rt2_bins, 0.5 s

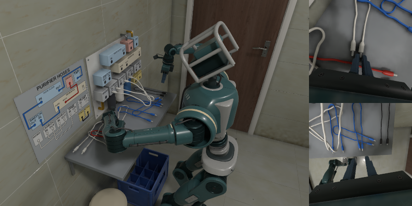R 365 -310 1053, 17 2 -99, 15 -99 1, 28. L 520 47 855, 11 -50 -86, -98 -21 0, 9. Base. Camera -62 955 1763, 30 -78 -56, -93 -37 1

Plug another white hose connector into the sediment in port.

0 128 128 128 128 128 128 191 127 128 132 128 128 128 255 128 128 128
